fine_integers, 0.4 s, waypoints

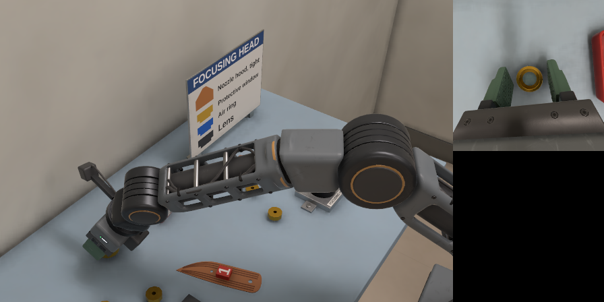R 688 240 33, 57 4 -82, 6 -100 -1, 52. Camera 171 650 753, 41 -65 -64, -84 -54 0
68808,24018,3317,-29766,-840,-9267,5204

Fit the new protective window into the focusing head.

69251,24069,2717,-29746,-838,-9292,5204
